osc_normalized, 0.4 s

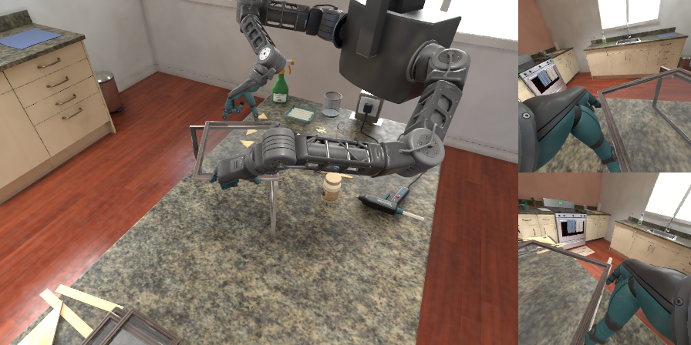R 535 -113 245, 22 31 -92, 84 -54 2, 67, tips 16 -12 122, 15 96 126, 6 44 75, -10 40 67. L 692 137 243, -19 -34 -92, -86 51 -1, 75, tips 11 14 120, 16 -109 122, 6 -44 75, -10 -41 66. Base. Camera 969 700 834, -40 -63 -67, -85 53 0

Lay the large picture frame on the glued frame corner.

[-0.030, -0.050, -0.001, 0.000, 0.000, 0.000, -0.32, 0.002, -0.003, 0.004, 0.000, 0.000, 0.000, 0.000, 0.000, 0.000, 0.000, 0.000, 0.000, 0.030, 0.052, 0.002, 0.000, 0.000, 0.000, -0.58, 0.000, 0.000, 0.000, -0.003, 0.009, 0.001, 0.000, 0.000, 0.000, 0.000, 0.000, 0.000, 0.000, 0.000, 0.000]
